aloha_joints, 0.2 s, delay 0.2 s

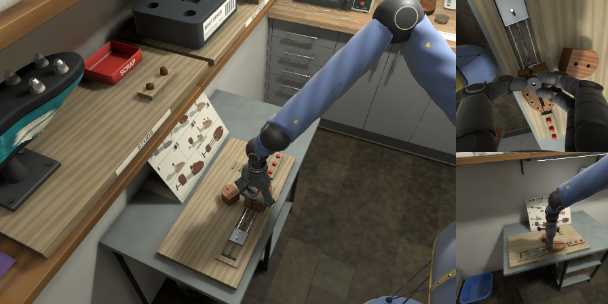R joints 132 8 -142 102 -39 32 -158, 775 -28 86, 1 0 -100, 93 -38 1, 14, tips 0 -19 157, 15 18 159, -15 16 159. Torso joints 552. Base. Camera 536 659 1150, 29 -60 -74, -91 -41 -3
[2.311, 0.142, -2.485, 1.787, -0.673, 0.553, -2.766, 0.09, 0.000, -0.019, 0.157, 0.015, 0.018, 0.159, -0.015, 0.016, 0.159, 0.552, 0.000, 0.000, 0.000]

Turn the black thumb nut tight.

[2.232, 0.217, -2.342, 1.768, -0.860, 0.507, -2.069, 0.00, 0.000, -0.005, 0.150, 0.015, 0.007, 0.154, -0.015, 0.004, 0.153, 0.552, 0.000, 0.000, 0.000]
